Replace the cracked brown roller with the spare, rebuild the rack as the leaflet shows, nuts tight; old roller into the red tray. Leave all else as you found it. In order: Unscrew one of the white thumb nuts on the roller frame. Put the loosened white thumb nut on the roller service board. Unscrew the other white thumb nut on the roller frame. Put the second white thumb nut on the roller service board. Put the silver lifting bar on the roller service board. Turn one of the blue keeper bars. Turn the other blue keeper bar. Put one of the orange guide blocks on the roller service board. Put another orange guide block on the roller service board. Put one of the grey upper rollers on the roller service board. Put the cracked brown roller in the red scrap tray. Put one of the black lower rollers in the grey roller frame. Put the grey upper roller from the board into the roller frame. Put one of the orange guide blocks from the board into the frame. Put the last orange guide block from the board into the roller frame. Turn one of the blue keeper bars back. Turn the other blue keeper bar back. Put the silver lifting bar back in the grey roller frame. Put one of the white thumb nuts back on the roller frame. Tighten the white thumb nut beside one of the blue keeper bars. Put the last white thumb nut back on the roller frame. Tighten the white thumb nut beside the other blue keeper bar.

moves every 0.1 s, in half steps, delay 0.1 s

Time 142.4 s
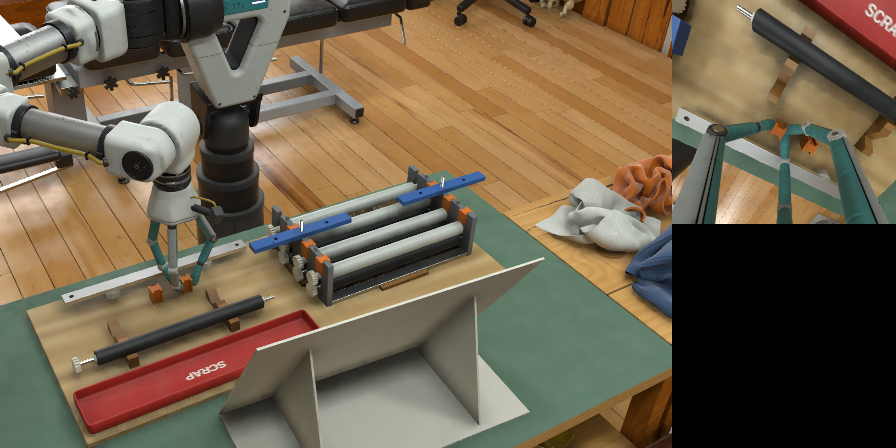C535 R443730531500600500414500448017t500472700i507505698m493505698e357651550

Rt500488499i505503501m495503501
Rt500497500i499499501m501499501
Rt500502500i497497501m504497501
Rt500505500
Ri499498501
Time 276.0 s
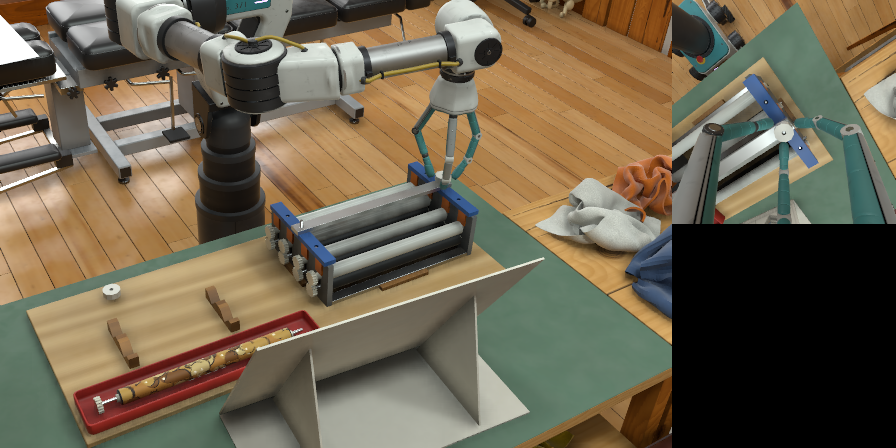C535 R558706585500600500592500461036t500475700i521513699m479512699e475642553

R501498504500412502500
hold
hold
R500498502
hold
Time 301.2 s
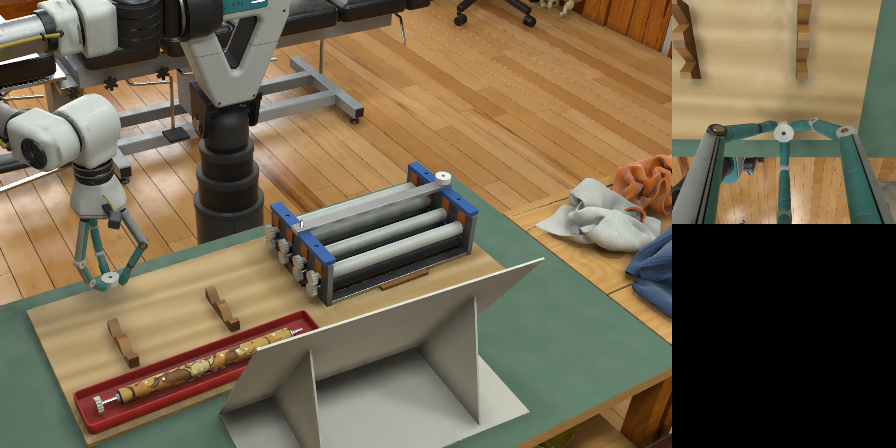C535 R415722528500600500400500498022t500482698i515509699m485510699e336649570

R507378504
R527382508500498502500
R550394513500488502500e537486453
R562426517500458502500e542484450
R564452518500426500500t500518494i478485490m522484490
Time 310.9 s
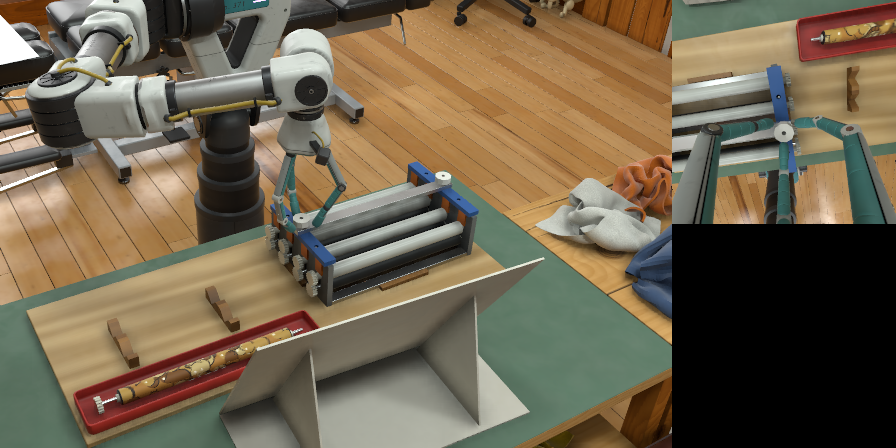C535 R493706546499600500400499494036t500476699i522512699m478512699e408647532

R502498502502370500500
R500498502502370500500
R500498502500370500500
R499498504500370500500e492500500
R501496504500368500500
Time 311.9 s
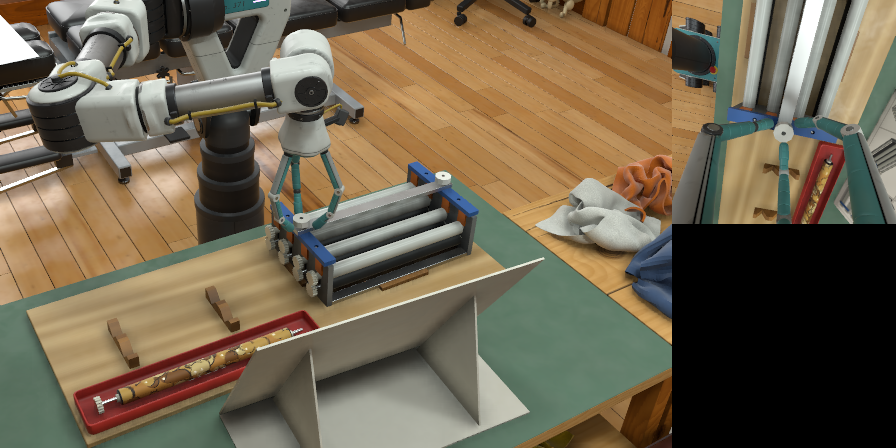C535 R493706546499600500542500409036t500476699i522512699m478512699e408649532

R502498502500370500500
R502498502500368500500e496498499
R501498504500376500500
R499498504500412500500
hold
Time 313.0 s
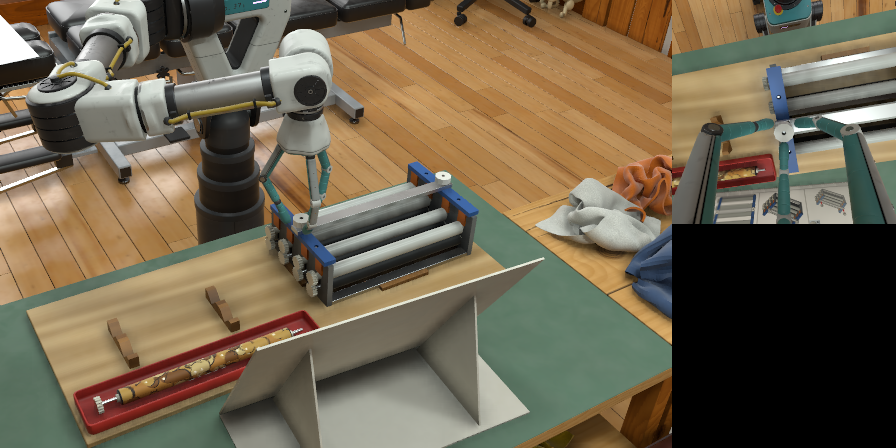C535 R493706546500600500599500484033t500477699i520511699m480511699e408649531

R502498502500548500500t500504500i496498500m504498500
R502496502500590500500t500504500i496498500m504498500
R502496502500618500500i496498500m504498500
R501498504500628500500t500500501i499499500m500499500
R501498504500630500500t500509497i488493496m511492496
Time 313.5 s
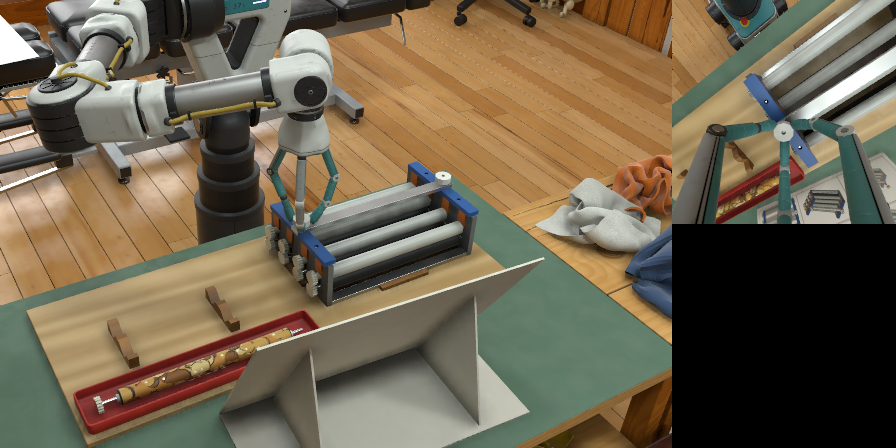C535 R493706546500600500571501430026t500480700i517509700m484511700e408649531

R501498504498630500500t500519493i477487490m522485490e496494501
R501498504498630502500t500525490i470483486m530480485
R501496504498630500500
R502496502500630500500t500523491
R500496502500632500500m528479486
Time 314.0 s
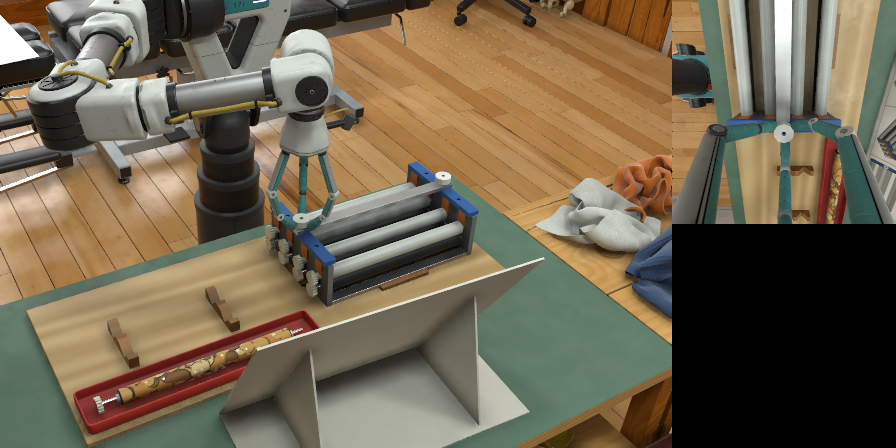C535 R494706546499600500491500400022t500483698i514509699m485511699e408648532

R502496502500632500500
R501496504498632500500
R501496504498630500500e494494501
R501496504498630500500
R502496502500630500500
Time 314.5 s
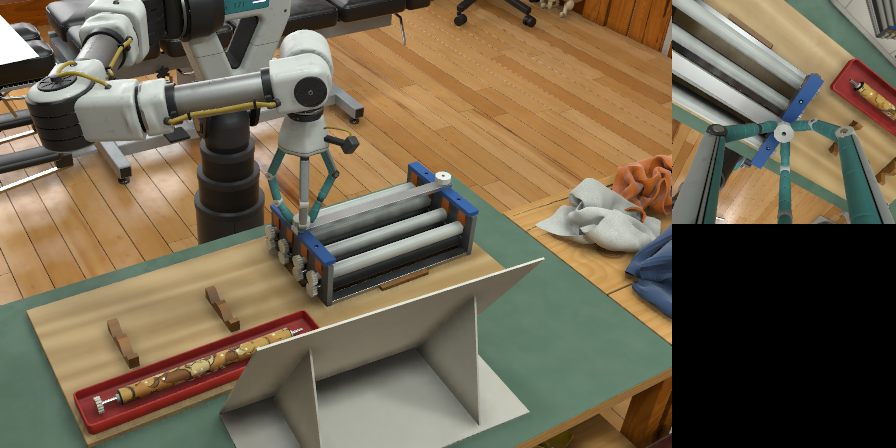C535 R493706546499600500408499460022t500483698i514509699m485511699e408648532

R502496502500630500500
R502496502500630500500t500522492i472482486m528478486
R502496502498630500500
R502496502498632502500e496494499
R502496502498632502500
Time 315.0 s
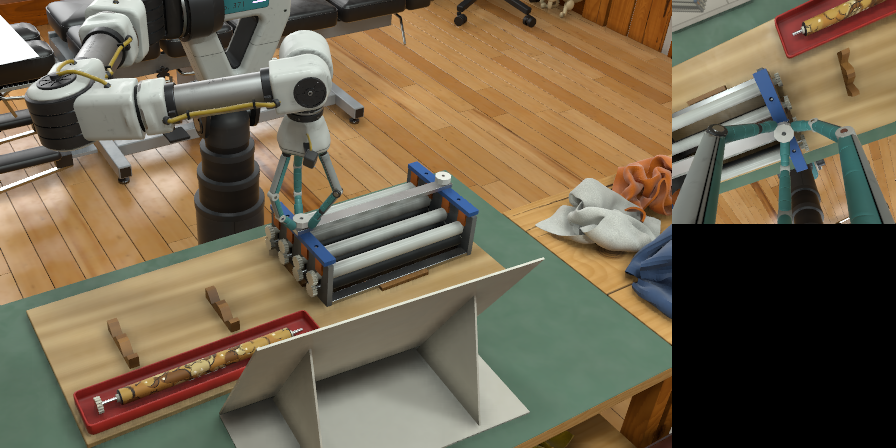C535 R493706546500600500411499545022t500483698i514509699m485511699e408648532

R503496503498632500500
R502496502498630500500m527477486
R502496502498630500500
R502496502500630500500
R502496502498630500500
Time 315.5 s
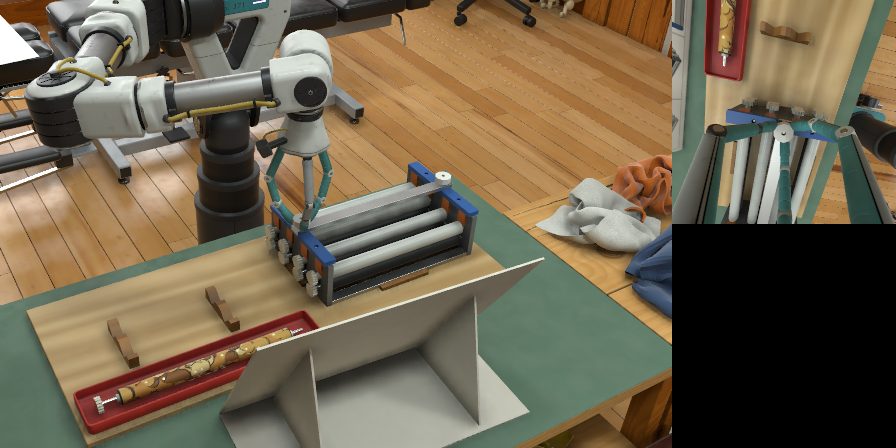C535 R493706547499600500497500600022t500482698i514509699m485510699e408647532

R502496500498630500500e496494501
R502496500498632502500
R502496500500632500500
R502496500500632500500
R500496502498624500500
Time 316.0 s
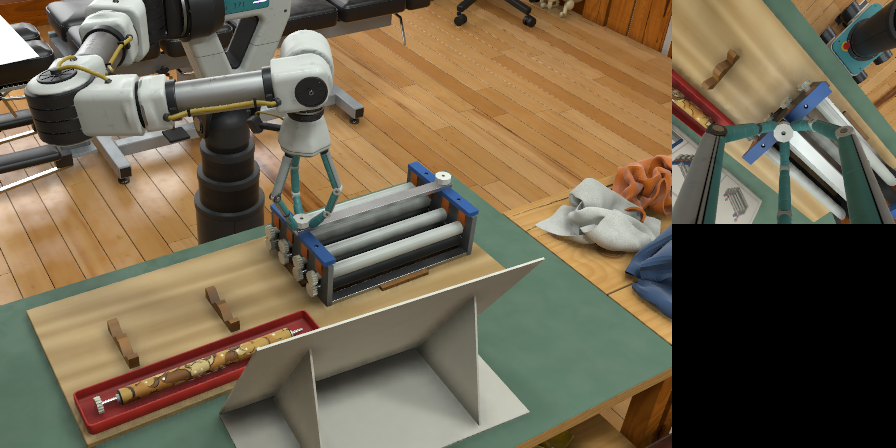C535 R494706547500600500582500558022t500482698i514509699m486510699e408646532

R500496502498586502500
R500496502498544502500
R500496502500514500500
hold
Ri473482487m526477486
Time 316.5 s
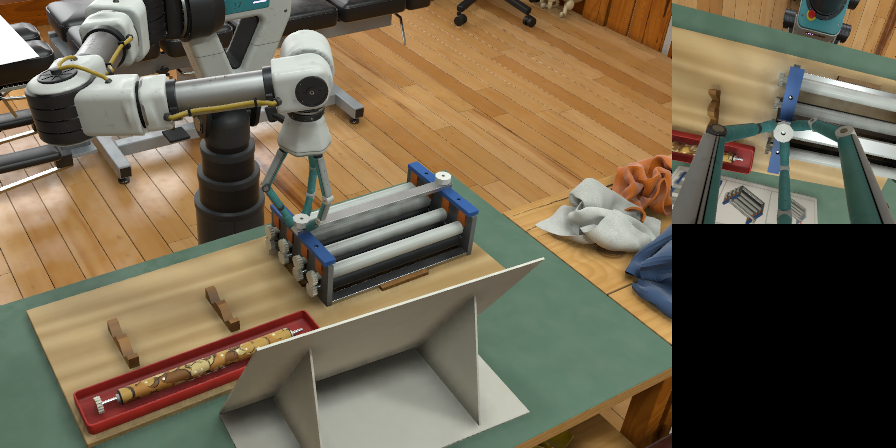C535 R494706547500600500597500523022t500482698i514509699m485510699e407646532

Rt500517494i479486491m520483490
R500496502500496500500t500506498i493495497m507494497
R500496502500486500500t500499500i500501500m500501500
R500496502500450500500t500499500i501501500m499501500e496496501
R502496502500412502500t500498500i501500500m499501500
R502498502500384502500t500498500i502500500m499501500
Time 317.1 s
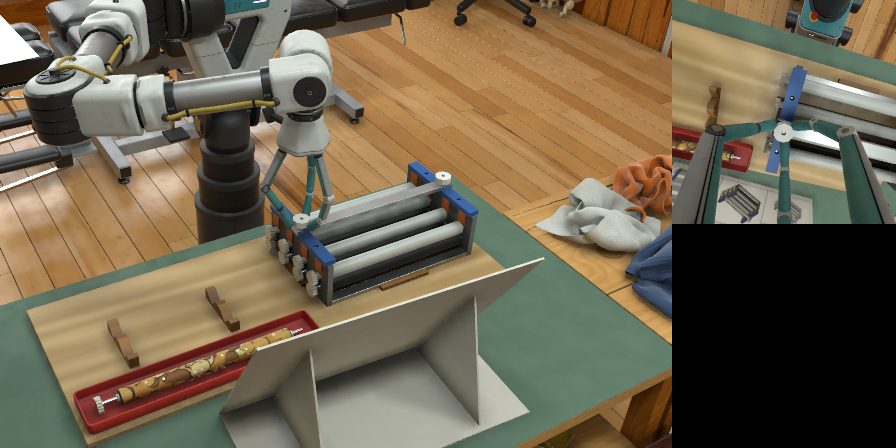C535 R493706546500600500592500538026t500480698i516511699m484511699e407645532

R502498502500372500500t500497500i503499500m497501500
R500498502500370500500
R500498502500370500500i503501500m497501500
R501498504500370500500m498501500
R501498504502370500500t500499501i502501500
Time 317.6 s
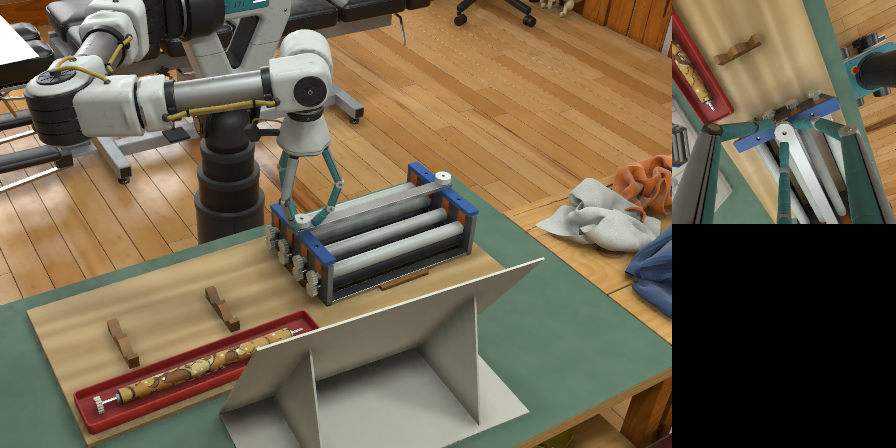C535 R493706546499600500523500597033t500477699i520511699m480512699e408647532

R502498502502370500500m499500500e498500500
R502498502500370500500t500499501
R502498502500368500500m499500500
R501498504500368500500
R499498504500370500500
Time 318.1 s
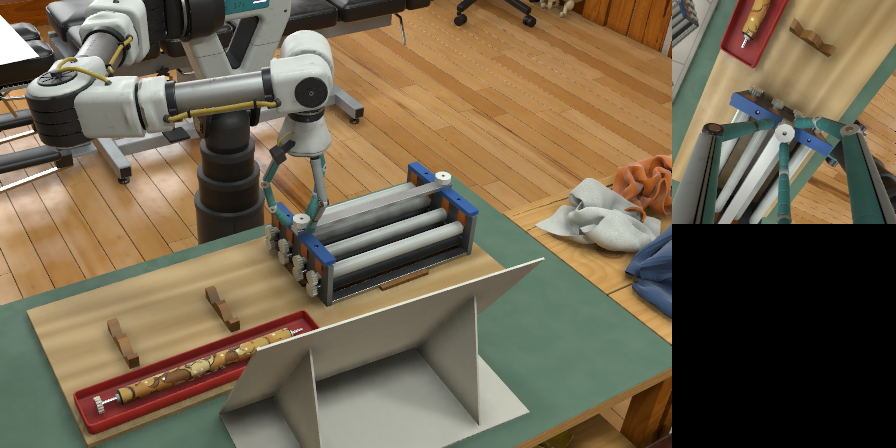C535 R494706546499600500432499573036t500475700i521512699m479512699e408647532

R500498502500370500500
R500496502500370500500
R502496502502370500500
R501498504502370500500e494500501
R501498504502370500500
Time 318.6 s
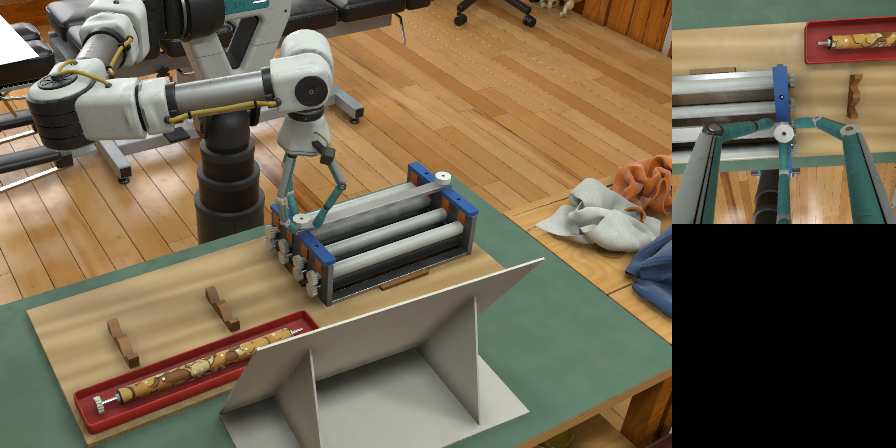C535 R494706546499600500401499485036t500475700i521512699m478513699e408648532

R499498504500370500500
R500498502500370500500
R502498502500368500500
R502498502502368500500
R502498502502370500500
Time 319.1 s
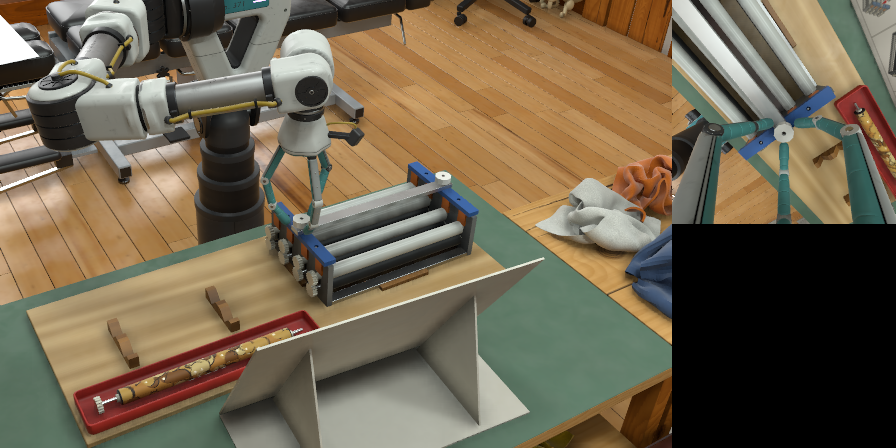C535 R494706546499600500457499410036t500475700i521512699m478513699e408648532

R500498502502370500500
R500498502500370500500e492500500
R500496502500370500500
R502496502500370500500
R502498502502370500500
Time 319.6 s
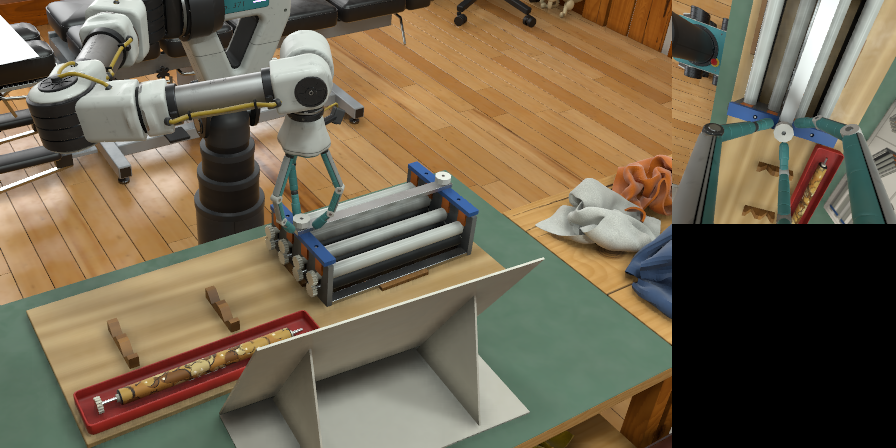C535 R493706546499600500551500414036t500475700i521512699m478513699e408648532

R502498502502370500500
R501498504502376500500
R501498504500412500500
hold
hold
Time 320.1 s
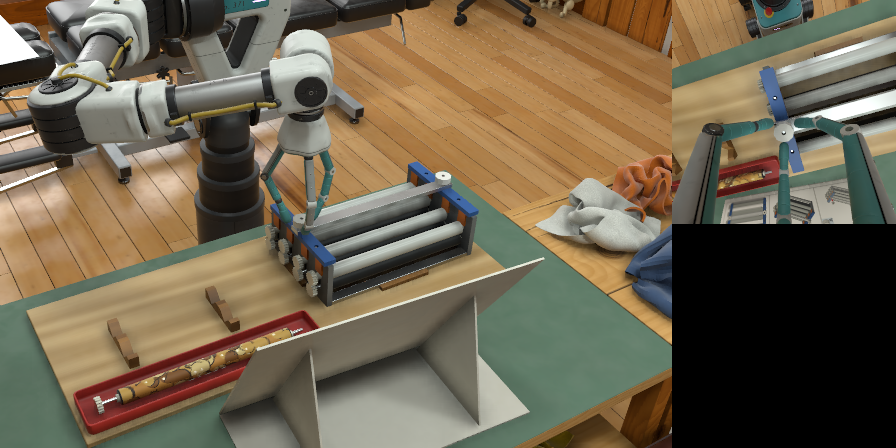C535 R494706547499600500598501481036t500475700i521512699m478513699e408649532

R500498502500498500500
hold
hold
R502496502500504500500t500503500i498499500m502499500
R501496504498514500500t500506500i496498500m504498500
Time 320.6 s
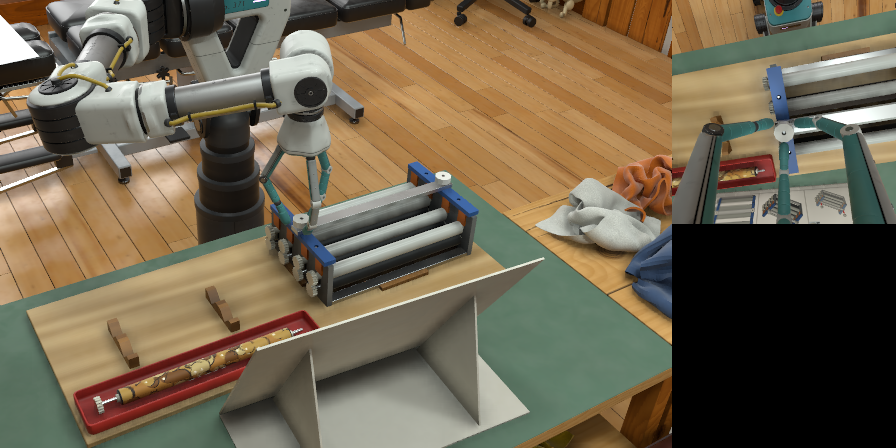C535 R493706546499600500599501484036t500475700i521512699m478513699e408650532

R501496504498550500500i496498500
R499498504498588500500t500506500i496498500m504498500e490496500
R500498502500616498500t500501500i496498500m504498500
R500498502500626498500i499500500m504497500
R502498502500630500500t500510496i489494496m509493496
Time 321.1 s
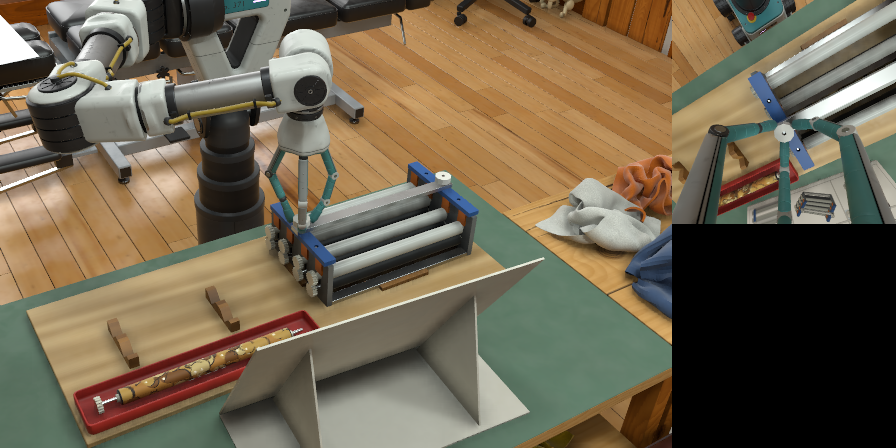C535 R493706547500600500583500445026t500481700i517510700m483511700e408649532

R502498502500632500500t500520493i478488491m519486492
R502498502500632500500t500520493i477487491m520485491
R502496502498630500500i479488492e496494499
R502496502498630500500i480487491
R502496502500630500500t500520493i479487491m520485491
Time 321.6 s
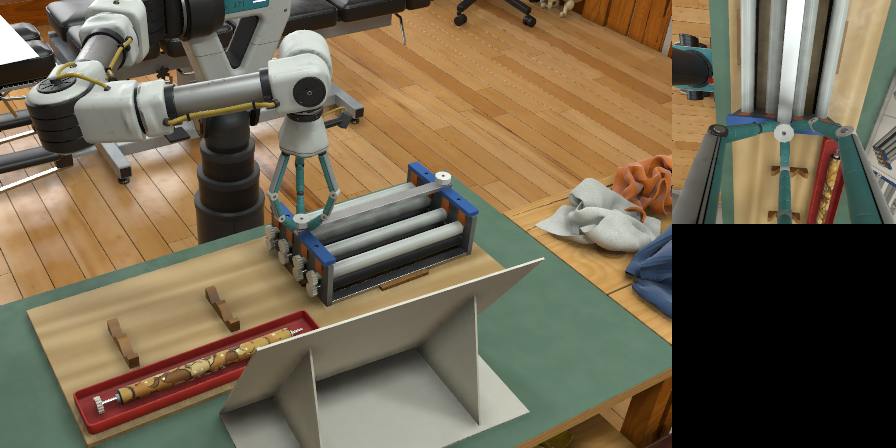C535 R493706546500600500501500400022t500482699i515509699m485510699e408649532

R502496502500630500500i479486491m521484491
R500496502500632500500t500521493i477485490m523483490
R501496504498632500500t500522492m523482489
R501496504498632500500i476484489
R502496502498630500500t500523492m524481489e494494501
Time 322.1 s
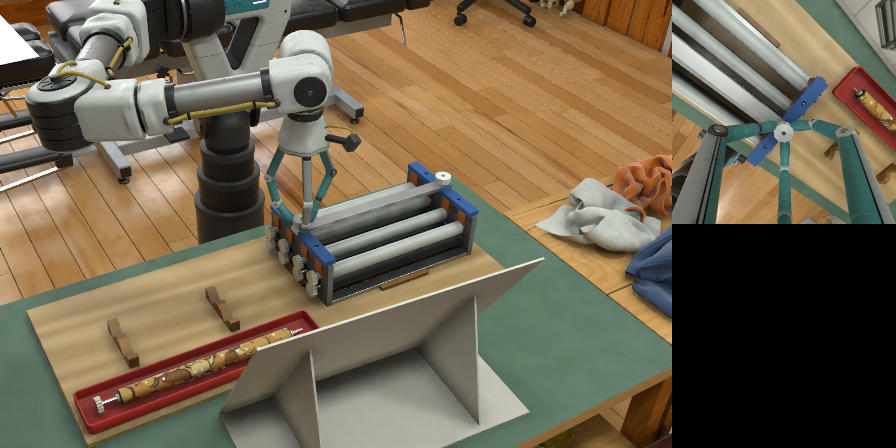C535 R493706546500600500412500452022t500483699i515509699m485510699e408648531

R502496502500630500500i475483488m524481488
R502496502500630500500i474483488m525480488
R502496502500630500500t500524491i474482487m525480487
R502496502498630500500i473482487m526479487
R502496502498630500500
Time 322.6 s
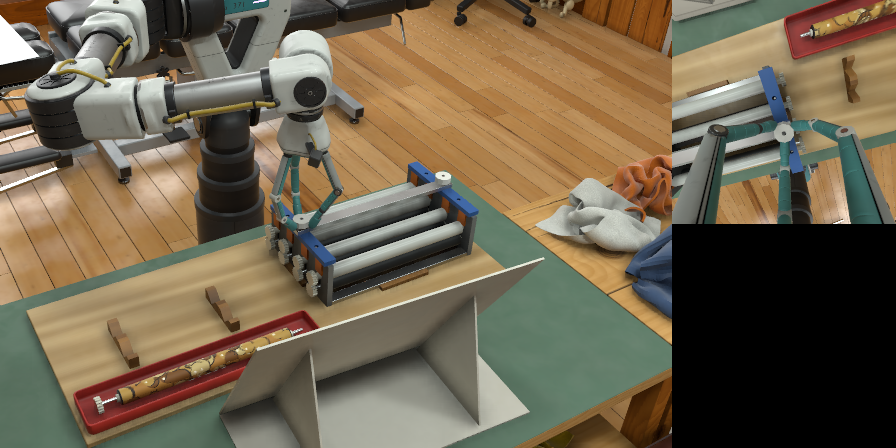C535 R493706546500600500407500537022t500483699i515509699m485510699e408648532

R502496502498632500500e494496501
R502496502500632500500t500525491i473481487m526478486
R502496502500632500500
R502496502500630500500
R502496502498630500500
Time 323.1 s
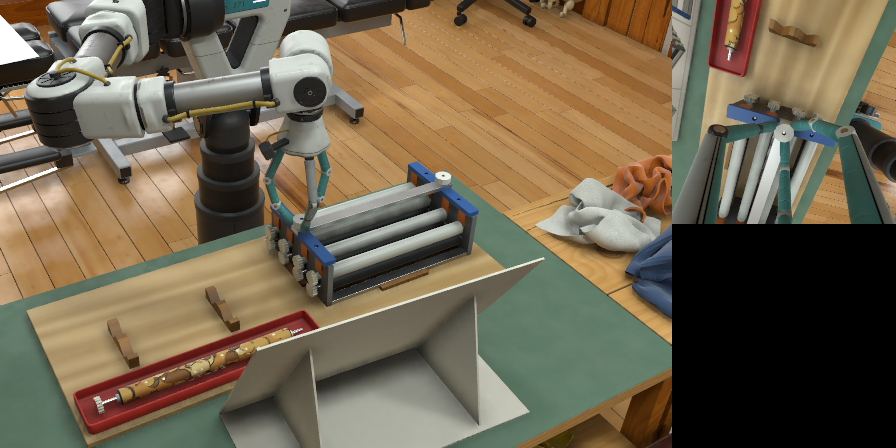C535 R493706547500600500479500598022t500483699i515509699m485510699e408647532

R502496502498630500500e492494500
R500496502498630500500
R500496502500630500500
R500496502500630500500
R500496502500624500500
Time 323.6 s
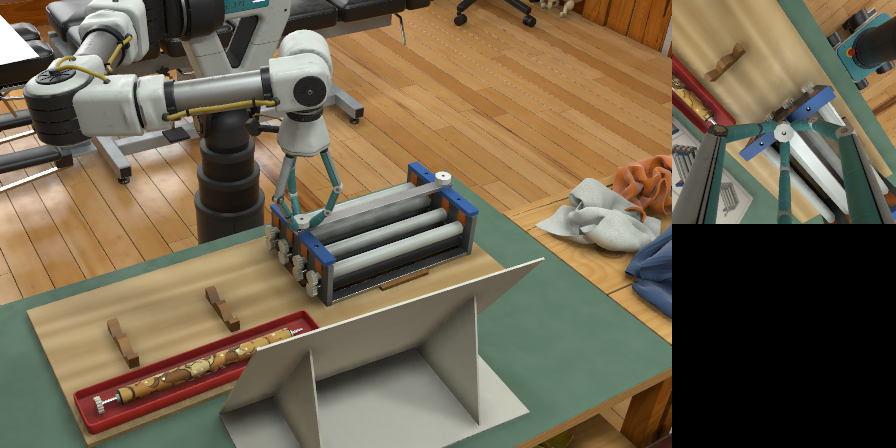C535 R493706547500600500569500573022t500483699i515509699m485510699e407646532

R500496502500588500500
R500496502500546500500i473480486m525477486
hold
hold
hold
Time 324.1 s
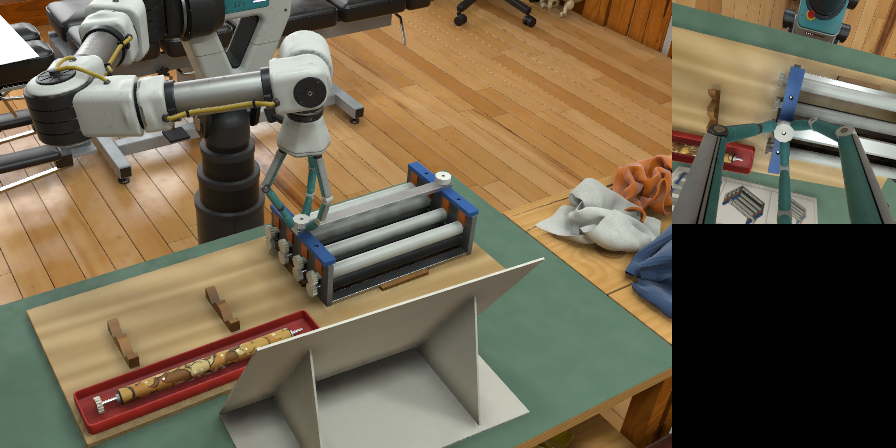C535 R493706546500600500597500523022t500483699i515509699m485510699e407646532

R500496502500496500500t500519494i479485491m520483491
R500496502500486500500t500506498i493495497m507494497
R500496502500452500500t500499500i501500500m499500500
R502496502498412500500t500499500i501500500m499501500
R502496502498384500500t500498500i502500500m499501500e496498499
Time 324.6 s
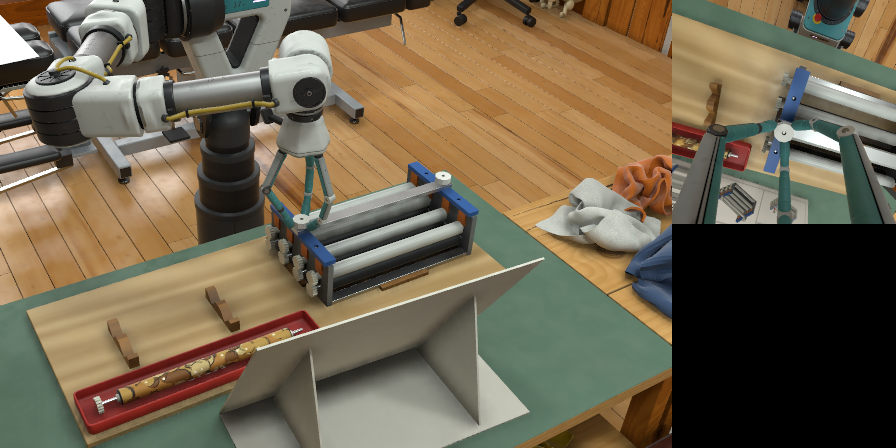C535 R493706546500600500589500545026t500481699i517511699m484510699e407647532

R501498504500372500500t500498500m499501500
R499498504500370502500t500496500i503500500m497502500
R502498502500368500500
R501498504500370500500i502501500
R501498504500370500500i502501500m498500500
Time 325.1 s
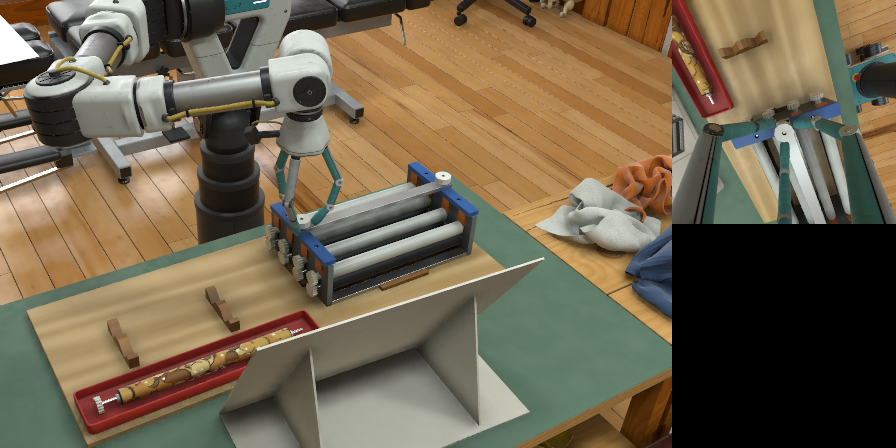C535 R493706546500600500513500599033t500476699i520511699m481513699e407647532

R500498502500370500500t500499500
R502498502500368500500e496500501
R502498502500370500500m499500500
R502498502498370500500
R501498504498370500500
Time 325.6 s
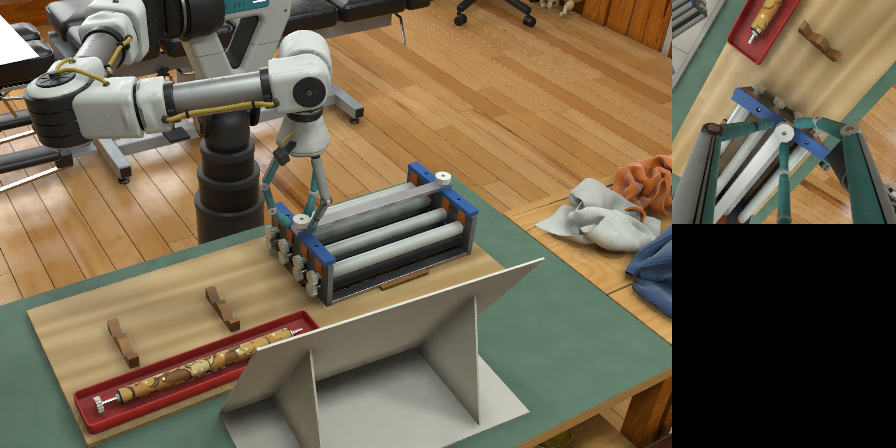C535 R493706546500600500432500574036t500475699i521512699m479512699e407647532

R499498504500370500500
R499496504500370500500
R502498502500370500500
R502498502500368500500
R502498502500368502500e498498500
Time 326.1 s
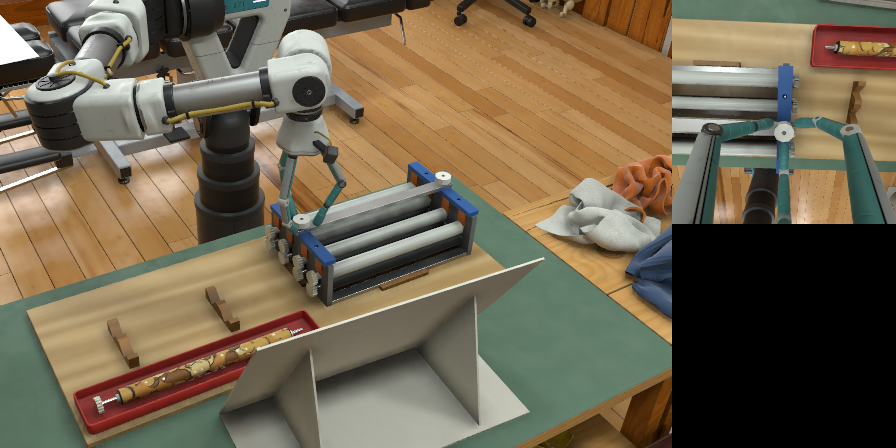C535 R493706547500600500403500475036t500475699i521512699m479512699e407649532

R500496502500370500500
R500496502500370500500
R500498502500370500500
R502498502500370500500
R501498504500370500500
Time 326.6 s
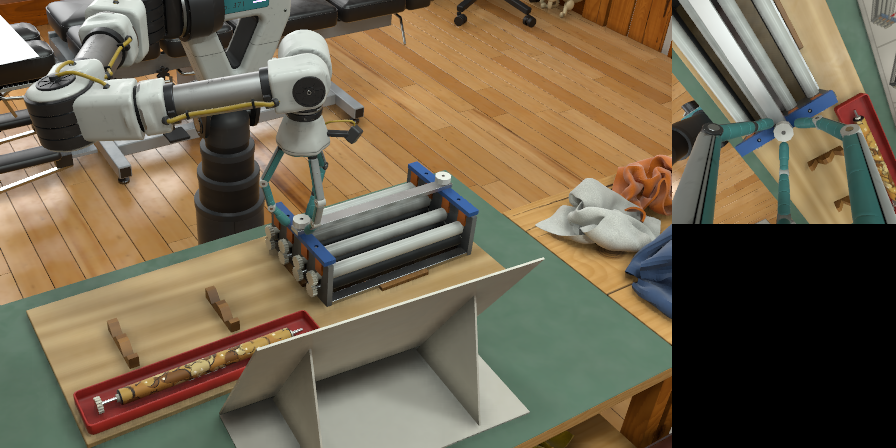C535 R493706546500600500466500406036t500475699i521512699m479512699e408649532

R501498504500370500500
R500498502500370500500
R502498502500370500500e498498500
R502498502500370500500
R502498502500368500500
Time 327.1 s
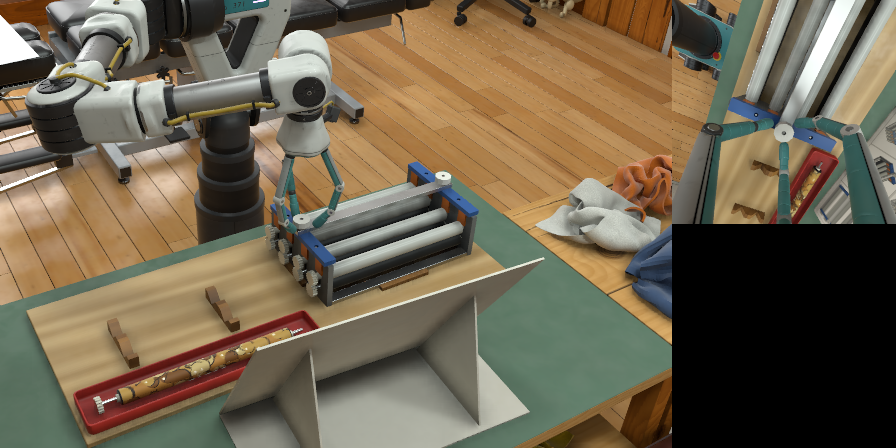C535 R493706546500600500559500419036t500475699i521512699m479512699e408649531

R500496502500368500500
R500498502500376500500
R500498502498414500500
R501498504498456500500
hold
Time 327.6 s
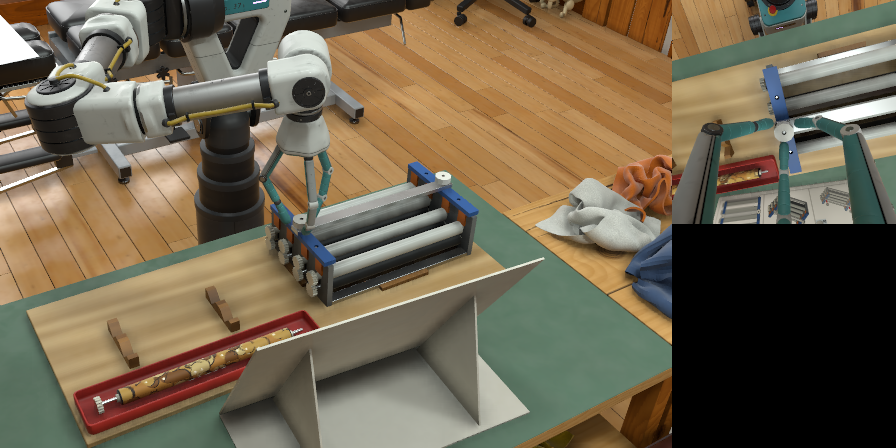C535 R493706546500600500599500483036t500475699i521512699m479512699e407650532

hold
R502498502500500502500
hold
hold
R500498502500504500500t500502500i498499500m502499500
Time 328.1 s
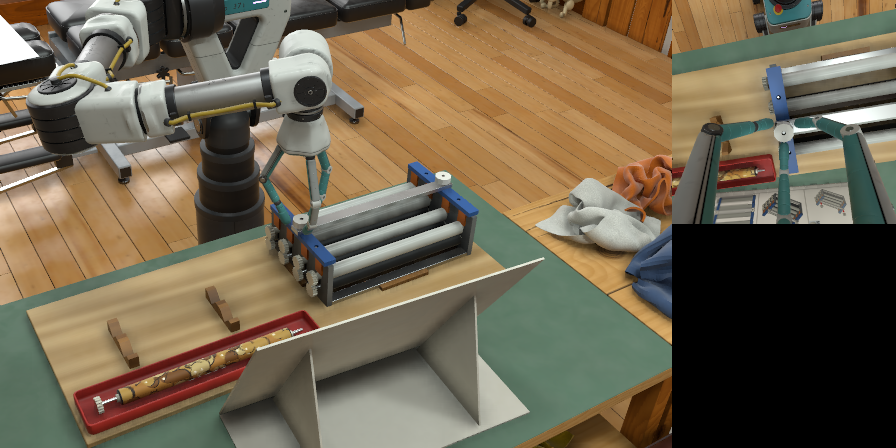C535 R493706547500600500599500484036t500475699i521512699m479512699e408649531

R500498502500512500500t500504500i496498500m503498500
R500498502500548500500t500504500m503498500
R502498502500588500500t500504500i496498500m503498500e494496501
R502498502500618500500t500504500i496498500m503498500
R502498502500628500500t500504500i496497500m503498500
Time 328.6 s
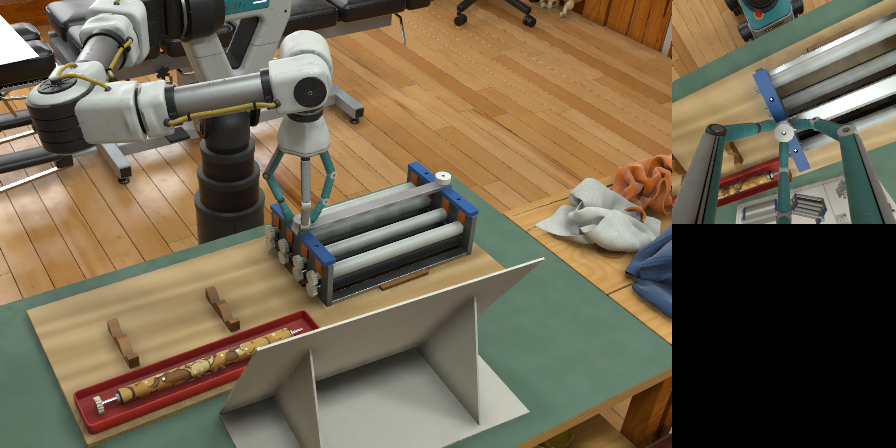C535 R493706546500600500588500453027t500480699i517510700m482510699e408649531

R501498504500630500500t500499500i499500500m504498500
R501498504500630500500t500505499i494497498m505497499
R501498504498630500500t500514495i482490493m516491494
R502498502498630500500t500520493i477488490m521487491
R502498502498632500500e494496501
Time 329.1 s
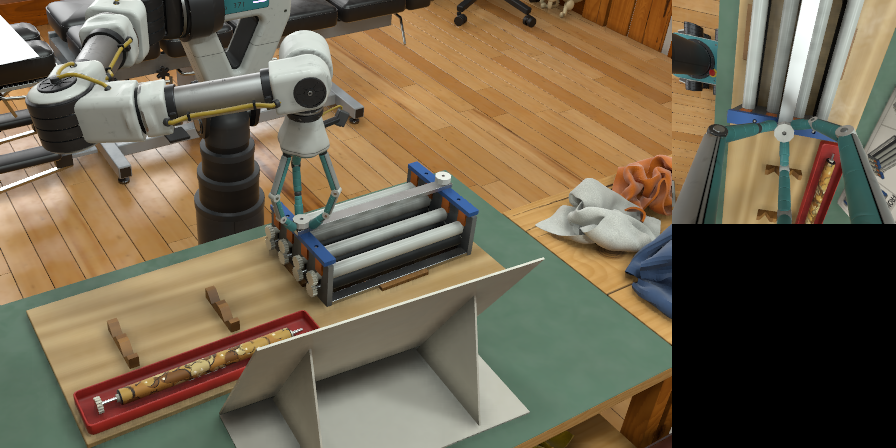C535 R493706547500600500511500401023t500482699i516508699m485510699e408649532

R500496502500632500500i477488491m521486491
R500496502500632500500t500519494i475487490m523485490
R500496502500630500500t500521492i472486488m525483488
R500496502498630500500t500522492i472485488m526483488
R500496502498630500500i471484487
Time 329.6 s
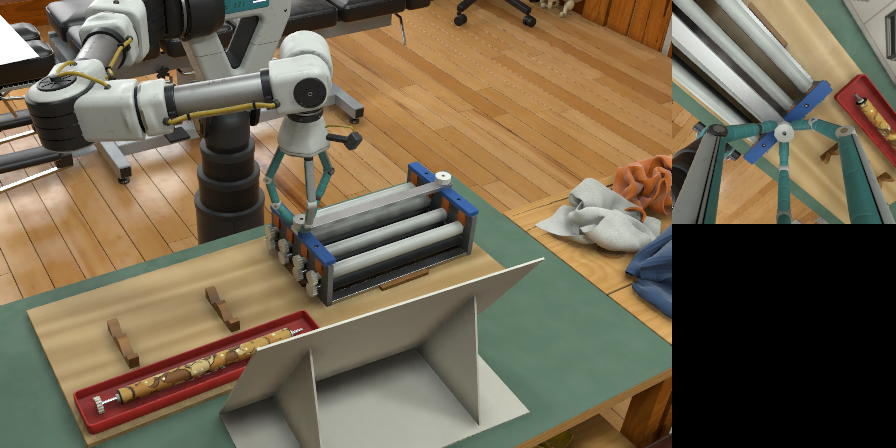C535 R493706547500600500424500435022t500482699i515509699m485508699e408648532

R500496502498630500500t500523492i470483487m529484487e492494500
R500496502500630500500t500524491i470482486m530483486
R500496502500632500500
R500496502500632500500m530484486
R500496502500632500500
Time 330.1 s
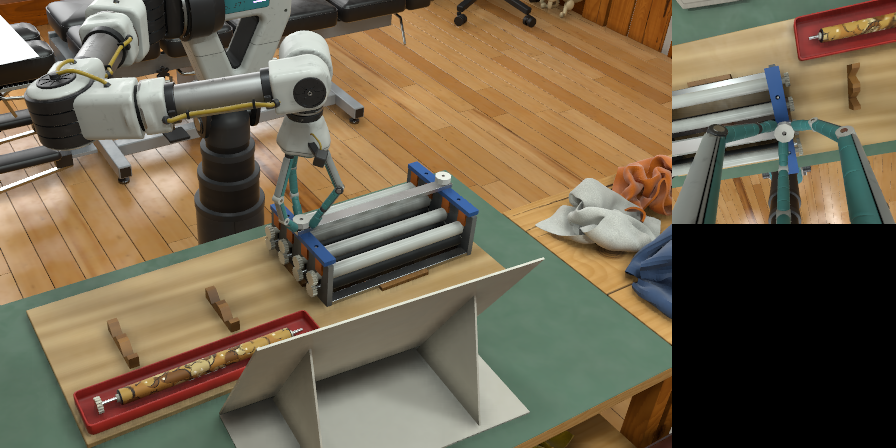C535 R493707546500600500404500527022t500483699i515509699m484508699e407648532

R500496502500630500500
R500496502500630500500e498494500
R499496504500630500500
R499496504500630502500
R499496504500630502500t500520493i474484488m526486488
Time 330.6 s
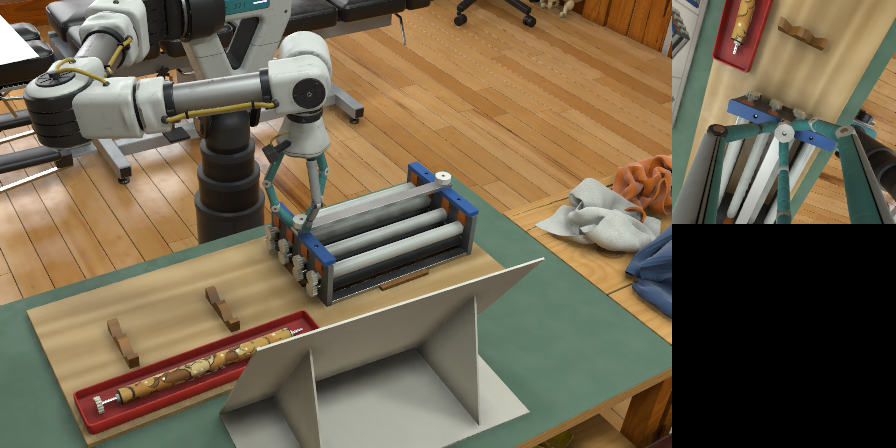C535 R493707546500600500469500595022t500483698i515509699m485508699e407647532

R501496504500630502500t500516495i479487491m522489491
R501496504498632500500t500518494i476485490m525487490
R499496504498632500500t500521493i473483488m528486488
R499496504498630500500t500516495i478487491m521489491e494494501
R501496504500630500500
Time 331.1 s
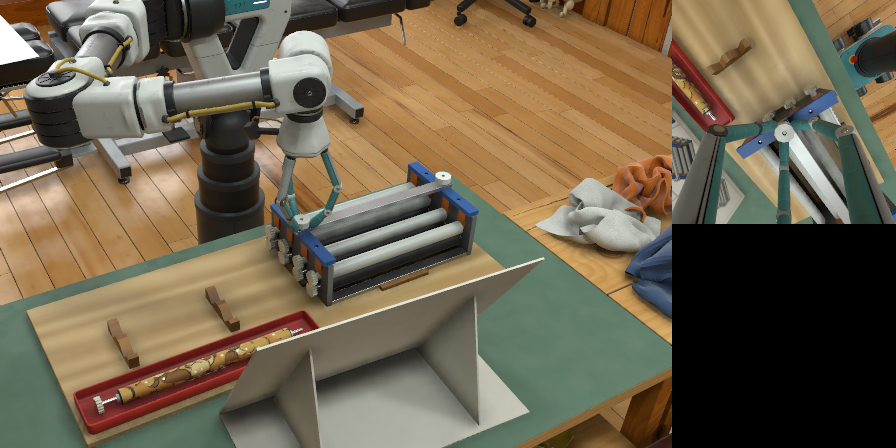C535 R493707546500600500569500573022t500483699i516509699m485509699e407647532

R501496504500624500500
R502496502500588500500
R502496502500546500500
hold
hold
